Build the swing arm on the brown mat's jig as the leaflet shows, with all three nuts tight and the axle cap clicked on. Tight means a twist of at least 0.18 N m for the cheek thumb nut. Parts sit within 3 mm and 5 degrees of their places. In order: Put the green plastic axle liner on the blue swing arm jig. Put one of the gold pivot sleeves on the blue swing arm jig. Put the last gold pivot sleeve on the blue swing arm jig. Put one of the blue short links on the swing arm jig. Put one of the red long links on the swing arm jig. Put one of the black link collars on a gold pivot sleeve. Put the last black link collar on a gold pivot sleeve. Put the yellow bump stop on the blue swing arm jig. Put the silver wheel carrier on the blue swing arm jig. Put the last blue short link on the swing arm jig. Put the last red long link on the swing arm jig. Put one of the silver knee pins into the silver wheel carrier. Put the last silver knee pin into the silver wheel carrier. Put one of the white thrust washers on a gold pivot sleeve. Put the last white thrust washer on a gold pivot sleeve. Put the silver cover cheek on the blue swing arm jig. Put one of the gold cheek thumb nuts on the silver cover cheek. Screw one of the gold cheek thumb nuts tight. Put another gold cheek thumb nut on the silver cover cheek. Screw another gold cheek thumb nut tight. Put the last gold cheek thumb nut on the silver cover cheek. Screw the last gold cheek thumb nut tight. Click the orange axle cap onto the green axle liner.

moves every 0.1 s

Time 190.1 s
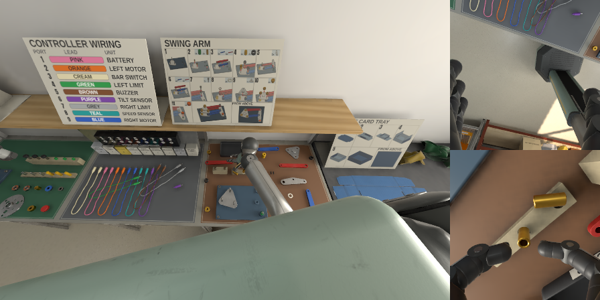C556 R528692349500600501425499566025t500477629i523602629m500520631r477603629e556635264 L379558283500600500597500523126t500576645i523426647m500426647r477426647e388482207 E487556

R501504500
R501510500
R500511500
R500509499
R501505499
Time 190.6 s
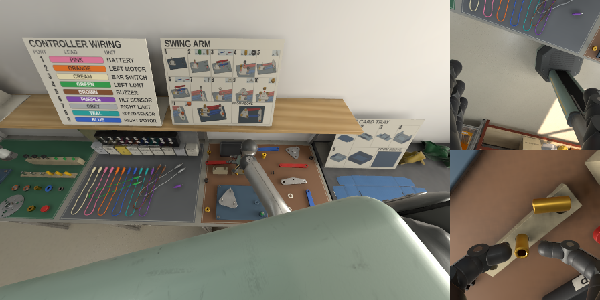C556 R527697349500600501425499566025t500477629i523602629m500520631r477603629e554635263 L379559283500600500597500523126t500576645i523426647m500426647r477426647e389482207 E487556

R502502499
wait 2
Rt500502500m500499500
Rt500505500m500495500
Rt500506500
Rm500495500
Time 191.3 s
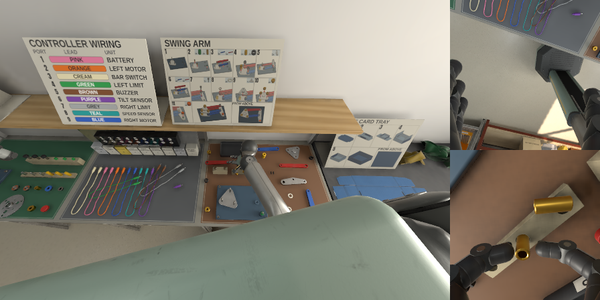C556 R528697349500600501425499566018t500481629i523602629m500517631r477603629e554635263 L379559283500600500597500523126t500576645i523426647m500426647r477426647e389482207 E487556

Rt500503500m500495500
Rt500503500m500495500
Rt500503500m500495500
Rt500499500m500497500
Rt500501498i500499501m500497497
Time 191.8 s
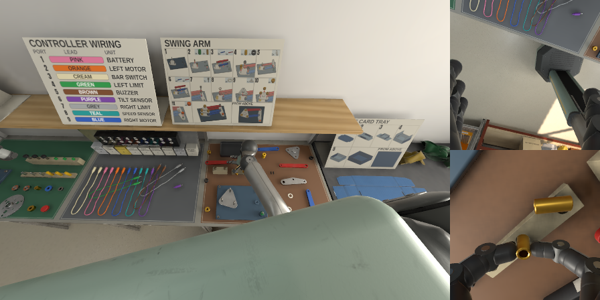C556 R528697349500600501425499566010t500484630i523602629m500512632r477603629e554635263 L379559283500600500597500523126t500576645i523426647m500426647r477426647e389482207 E487556

Rt500503497i500496503m500494496r500497503
Rt500506496i500494505m500492494r500494505
Rt500505497i500494505m500492496r500493505
Rt500506497i500494505m500492496r500494505
Ri500493505r500494505
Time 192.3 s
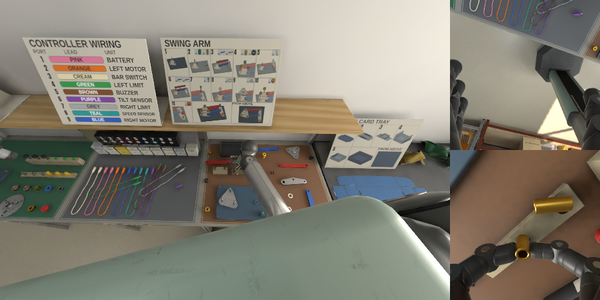C556 R528697349500600501425499566008t500484628i523596635m500511630r477596635e554635263 L379559283500600500597500523126t500576645i523426647m500426647r477426647e389482207 E487556

Ri500493504m500491496r500493505
Ri500493504
R501494499t500506497i500493504
R500487498i500494503r500495503
R498478486502502502500i500494503r500495503
